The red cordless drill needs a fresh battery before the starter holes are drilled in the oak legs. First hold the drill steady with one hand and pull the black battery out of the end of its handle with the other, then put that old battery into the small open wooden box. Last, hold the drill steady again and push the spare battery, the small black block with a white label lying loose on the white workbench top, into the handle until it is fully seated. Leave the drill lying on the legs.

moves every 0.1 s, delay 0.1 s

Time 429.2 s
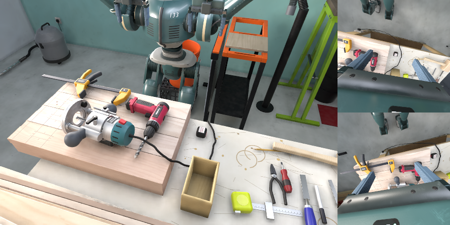C545 R460597477500600500595500470110e403563521 L533599458500600500595500469110e593562498

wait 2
L499500500501499502500
L497501501501496504500
L495502501502493507500
L493502502503491510500e508504505
L491502502505488513500e509505507
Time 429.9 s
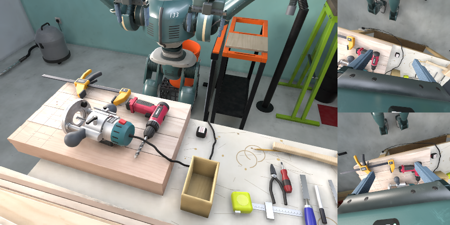C545 R460597477500600500595500470110e403563521 L531600459490600503597510478110e596563499

L489501502507485516500e512507507
L486499502509483519500e514510506
L484495501511480522500e516511507
L482492500513477524500e517514507
L482487498517475526500e518516508
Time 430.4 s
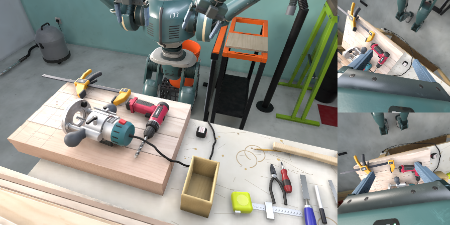C545 R460597477500600500595500470110e403563521 L523599459454588509588544514110e603568502

L482482494521473529500e519519508
L484476490525471531500e519521507
L488472485529470533500e519523507
L493468479535470534500e519526506
L499465472541470537500e518529504
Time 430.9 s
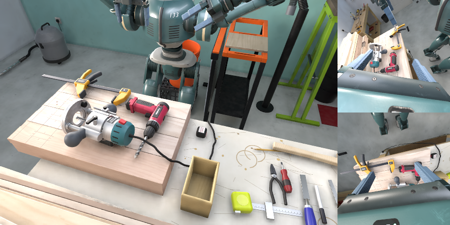C545 R460597477500600500595500470110e403563521 L516586453410544504532557576110e612579506

L507466464545472538500e517531503
L516471457550474539500e515533500
L524479450556476541500e514535499
L529492445560479542500e512536498
L531508442563483542500
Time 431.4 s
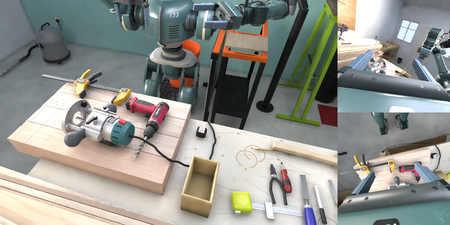C545 R461597477500600500595500470110e403563521 L524574430406484469475467591110e620596507

L530527441566486543500
L524547445568489542500
L514567452571492542500
L501581463571494539500
L486593475571495534500e492539477
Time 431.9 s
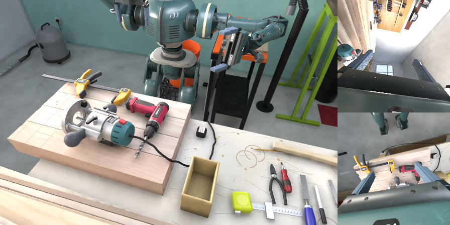C545 R461597477500600500595500470110e403563521 L534600404431489429524403492110e621616500

L472599488570497528500e487535473
L460589502560501518500e482532470
L453578511551505509500e478526467
L452561513539509502500e474518465
L452545513528512497500e471511464
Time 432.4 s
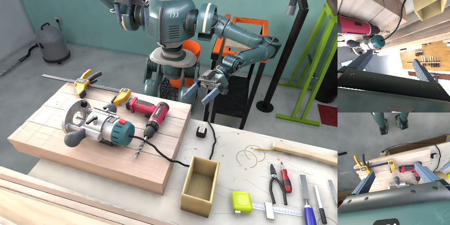C545 R460597477500600500595500470110e403563521 L513644405426539445544466417110e611631484

L452534514520515494500e469503464
L454525515514517492500e468497466
L457518516510518491500e469491469
L461514518508518490500e468486471
L466510519507518489500e467482473
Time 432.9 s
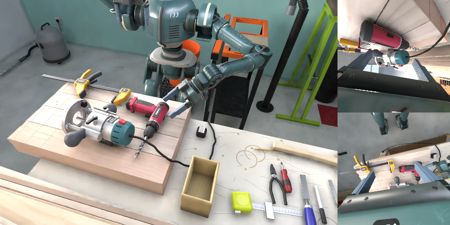C545 R460597477500600500595500470110e403563521 L490657413423561481512486402110e594629466

L471506518506517489500e469477477
L476503517504516489500e468475479
L481501514503515490500e472475484
Re500499500 L485498513502514490500e473473487
L489496510501512490500e476472491
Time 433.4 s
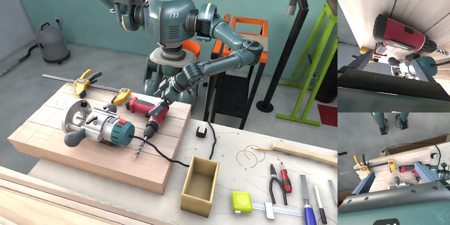C545 R461597477500600500595500470110e403563521 L478658421435575507482494402110e579617456

L492495508501511491500e477474493
L494493506501509492500e480475496
L497492504500508492500e482476498
L498492503499507493500e483478499
L499492503499506494500e486481500
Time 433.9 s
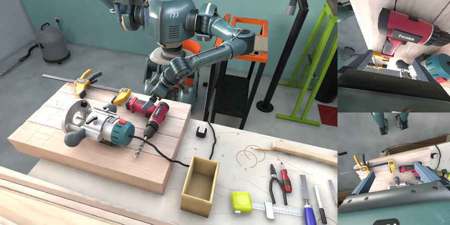C545 R460597477500600500595500470110e403563521 L476655424449584517465498406110e568604454

L500494502499504495500e490485501
L500494500499503496500e491487501
L500495500500503497500e493491501
L500496500e496494501
hold
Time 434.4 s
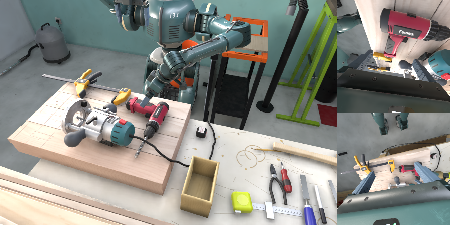C545 R460597477500600500595500470110e403563521 L476652425455587520460500408110e564598454

hold
hold
R497507491500502500460 L497508502500500500462
R493516480500505500500 L494517504500501500500
R489525470500510500500 L490527506
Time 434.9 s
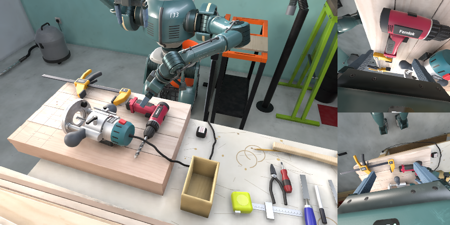C545 R459600474500600500594500467095e403565519 L475655426456587520459500409098e563599454

R488530466500516500500 L487532507500502500500e490511496
R488529472500528500500 L487531507
R489526480500538500500e500501498 L489526506
R490522487499545500500e500497503 L490522505
R492520491499547500500e501496504 L490520506
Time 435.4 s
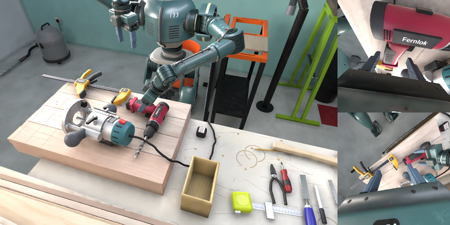C545 R453614461500600500563500423070e403568516 L469669429456587521458500409072e558605452

R492519492500549500500e501496503 L491519504
R492519492500549500500e503496502 L493515503500500500460
R494519492500550500500e504496501 L496509502500500500460
R495519492500549500500e506496501 L499503501500500500460
R495518492500549500500 L500500500500500500460
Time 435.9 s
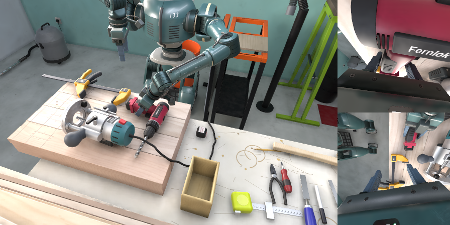C545 R450624456500600500480500402070e404566517 L466676430456587521458500409053e555608451

R496519492500550501500 L500500500500500500460
R496518491499550501500 L500500499500500500490
R497518491499550500500e512494498 L500500499500500500490
R497518491500549500500e506500495 L500500499499500500490
R497518491500549500500e501508491
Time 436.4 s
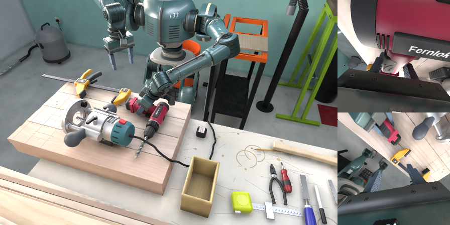C545 R448634452500600500411500455070e409564515 L465676430456587521457500410048e555608451

R498519491500549500500e500510490
R499518490500550500500e500510490
R500518490500550500500e499512488
R500519490500550500500e501511489
R500519490500549500500e501512489
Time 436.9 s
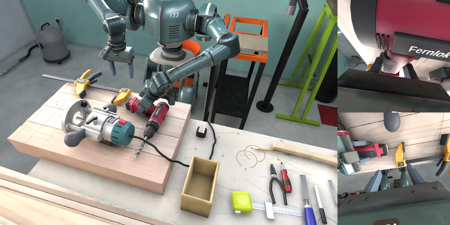C545 R447644447500600501409500541070e409570509 L465676430456587521457500410048e555608451

R501518490500550500500e500514488
R502518490500549500500e501513489
R503518489500550500500e502513489
R502518489500549500500e505511490
R503518489500548499500e504512490
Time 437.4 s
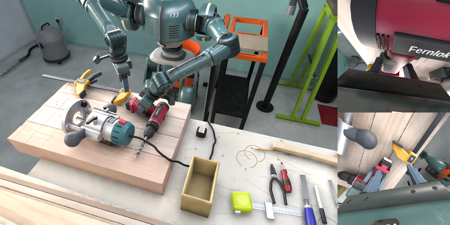C545 R448653442501600500475500597070e410577503 L465676430456587521457500410048e555608451

R503516490500543499500e505510491
R503513492500536500500e506506493
R502510494500528500500
R501507496499519500500
R500504498499509500500
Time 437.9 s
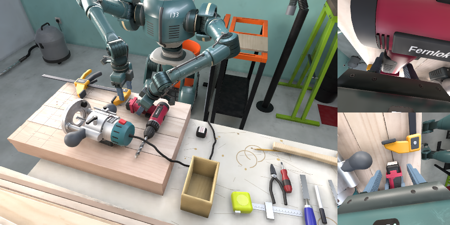C545 R450660438502600499534500594070e413580500 L465676430456587521457500410048e555608451

R500501499500503500500
hold
R500500500
R501502500500499500497
R503510498500498500500
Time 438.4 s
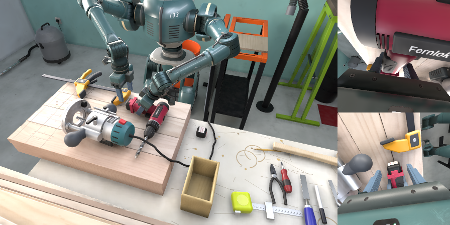C545 R450660438502600499536500593069e413580500 L465676430456587521457500410048e555608451

R506520496500498500500
R507527496500498500500
R505528497
R503526498500499500500
R501522499
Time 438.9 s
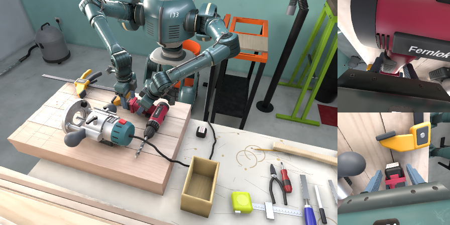C545 R452673436502600500533500594067e416587495 L465676430456587521457500410048e555608451

R500512500
hold
R500500500
R500500500500500500460
R500500500500500500460
R500500500500500500460
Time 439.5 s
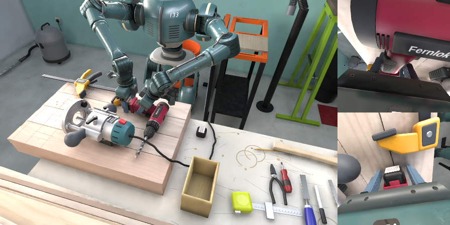C545 R452676436502600500533500594062e416589494 L465676430456587521457500410048e555608451

R500500499500500500460
R500500500500500500460
R500500500500500500490
R500500500500500500490
R500500500500500500490
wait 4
R498500501 L501500499
R495500502e494501502 L502500499
R491500503e489503503 L503499498
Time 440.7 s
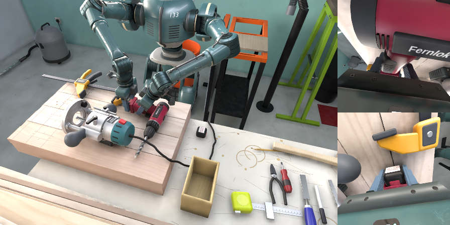C545 R452676436502600499533500594048e415589495 L465676430456587521457500410048e555608451

R488500504e487503504 L504499498
R486500505e488501504 L506500497
R485501505 L508500496499499499500
R484502505 L509500495
R491500503 L506499497
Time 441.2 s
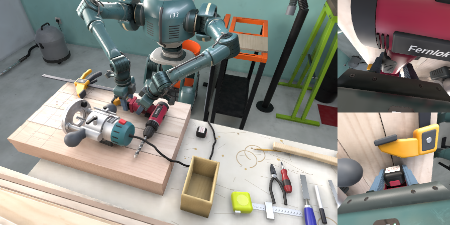C545 R448676437502600499533500594048e410589496 L466676430456588521457501410048e556608451

R496499502
hold
hold
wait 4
R500498500
hold
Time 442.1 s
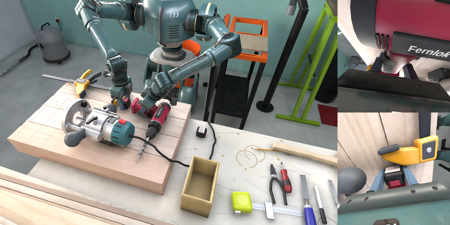C545 R446676438502600499533500594048e410589497 L467676430456587521458500409048e556608451

hold
hold
R501487499495495498500 L500498500500500500516
R502475498489490495500
R504465496483484492500
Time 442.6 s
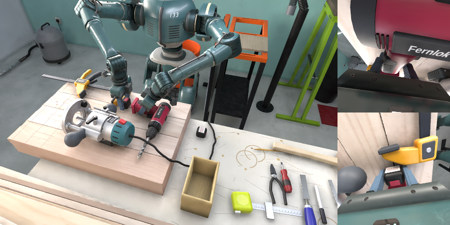C545 R447673437504600495528504596048e406586500 L467675430456587521458501409052e556608451

R506463496479480490500 L501499500
R509468495477478489500 L505493498
R512477496476478488500 L509484497
R514484496476478488500 L512473496500500502500
R514486497477478488500 L514466496502499505496
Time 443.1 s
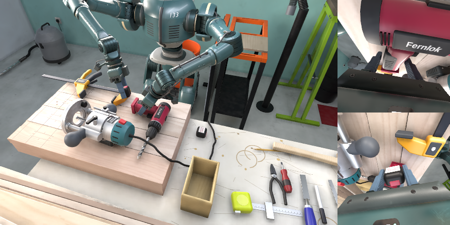C545 R451657436530588463498539592048e389585513 L470671429456587521458500409064e560605452

R514486498476477488500 L512463499504498511500e527495506
R514487499476477489500 L508466504506497516500e531502507
R514486499476477489500 L504471508507497518500e530508507
R515486500476477489500 L502475509508497519500
R513486501476478488500 L500476509508497520500
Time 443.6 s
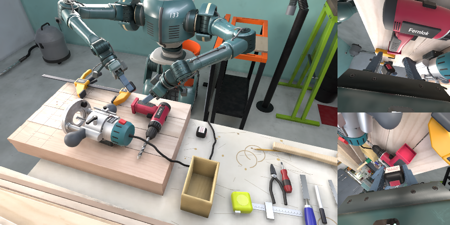C545 R459650435565559451477576561048e375607520 L474654430436572525462499408060e575607456

R513486502476477488500 L500476509508496520500
R512485502476478489500 L501477509508496519500e523528508
R512485503477479490500e504533500 L502478509507497518500e519533508
R510488503481483491500e512540495 L502482507506498515500e513530508
R507490502485487493500 L501486505505498512500e509523506
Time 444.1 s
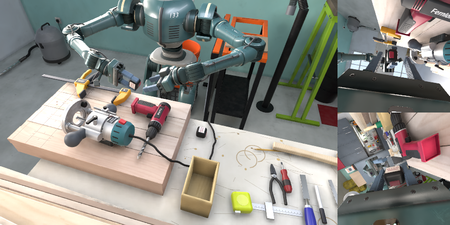C545 R465643436590525464480597516048e377634520 L474642435414542529468499405060e586621460

R503497501 L500493503503499507500
R501496500497498499500
L500499500
hold
hold
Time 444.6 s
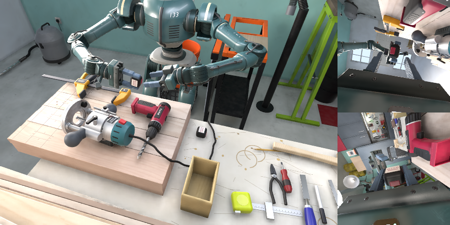C545 R466641436594518470483598505048e379639519 L474639436410534529470500405060e587624461

hold
hold
L500501500
hold
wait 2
L493502503500500500496
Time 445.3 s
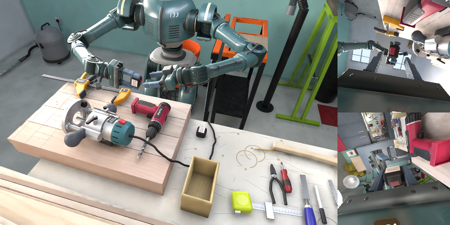C545 R466641436594518470483598505048e379639519 L474639436410534529469500405060e587624461

L485504504e491509496
L480506506
L480506505
L482505506
L485505505
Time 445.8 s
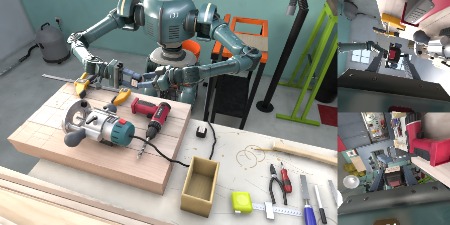C545 R466641436594518470483598505048e379639519 L465642439410534529469500405056e581627458

L492504503
hold
hold
L500500500500500500460
L500500500500500500460
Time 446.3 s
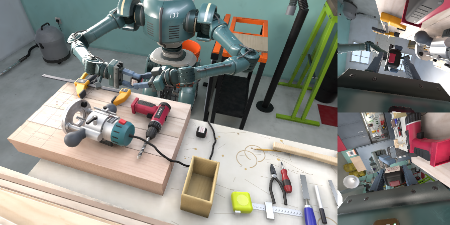C545 R466641436594518470483598505048e379639519 L463643439410534529469500405053e579628457

L500500500500500500460
L500499500500500500460
L500499500500500500464
hold
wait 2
R500500500500500500516
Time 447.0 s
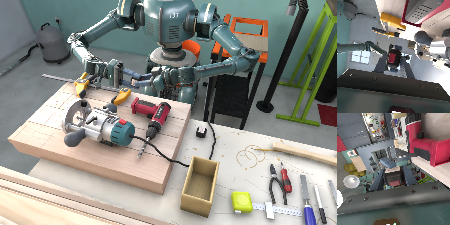C545 R466641436594518470483598505048e379639519 L463643439411534529469500405036e579628457

hold
hold
hold
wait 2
R496500502 L506498498500499500500
R488498504499499500500 L516494494501497499500
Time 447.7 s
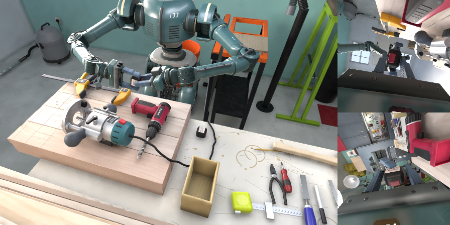C545 R466641436594518470483598505064e378639519 L463643439411534529469500405036e580628458

R483496506495498503506 L528491486501494497500
R485495505488495507500 L537491477502489496500e527487513
R489496503483493510500 L541495467503484495500e530484516
R496497501481492510500 L538502460505479493500
R499498500481492511500 L533508455505477491500
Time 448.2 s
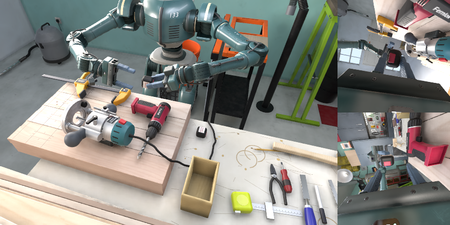C545 R459639438594522473474595486070e377638521 L479640428409540513488505401036e593621464

R500498499480493511500 L531511453505475490500
R501497498480493511500 L531512453505475490500
R501498499481492511500 L531512453505474490500
R500498499481492511500 L532513452506474490500e499482500
R500498499481492511500 L532513453506474491500
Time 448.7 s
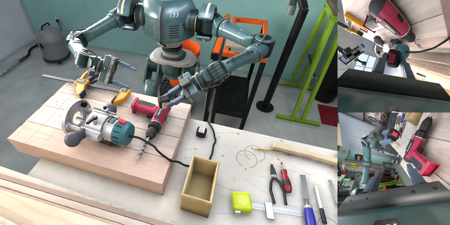C545 R460638438592531477461577450070e379636518 L496646403420556477535512407036e596614466

R500498499480492511500 L532512453505474491500
R500498498480493510500 L532512454505474490500
R500498498480493510500 L533512455505474490500
R500498499481492511500 L533512456505475490500
R500497499481492511500 L533513456505475490500e474488486
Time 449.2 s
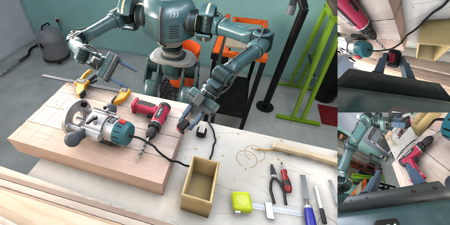C545 R460637437589540476458545421070e380634516 L514653379449571452575510435036e589608462

R500497498481493511500 L532512457505475490500
R499498498484494509500 L528510463505478492500
R500498499488495507500 L522508472504483494500
R500499499492497504500 L514506482502489495500
L505503493
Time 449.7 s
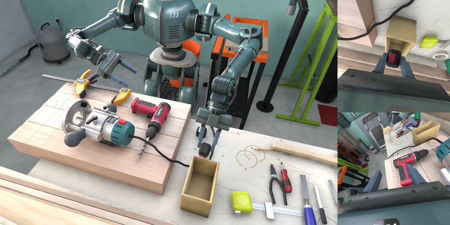C545 R460636436584547473463514408070e380633515 L529657360480581444595501468036e576606456

hold
L500500501500500500500
hold
hold
hold
L498508494
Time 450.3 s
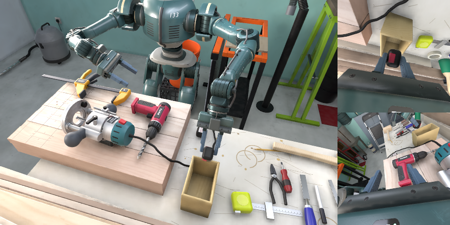C545 R459636436584547473463512408070e380633515 L530658359483581444595500470036e575606456

L495517487499501501500
L493527481498502501500
L492531479497502501500
L494531483
L495527488
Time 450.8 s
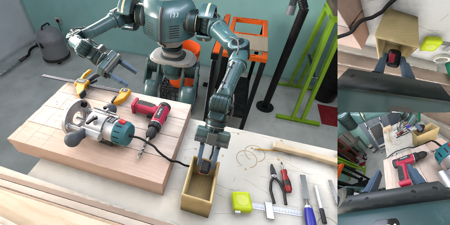C545 R459636436584547473463513408070e380633515 L527671351480580443595500468036e564617452

L498525492
L498525495
L499523496
L499519497500500500510
L500512499500500500507
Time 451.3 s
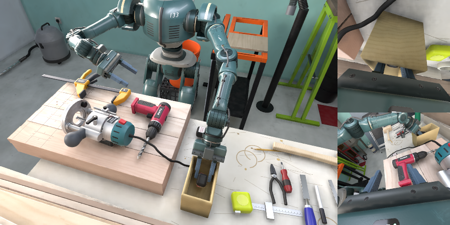C545 R459636436584547473463513408070e380633515 L526684348480580443595500468036e555626451

L500504500
hold
hold
hold
hold
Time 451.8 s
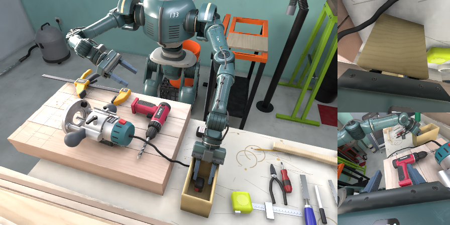C545 R459636436584547473463512408070e380633515 L526685348480580443595500468043e554627451

hold
L500487502
L501473506e523474502
L504457510
L505452516501500500521
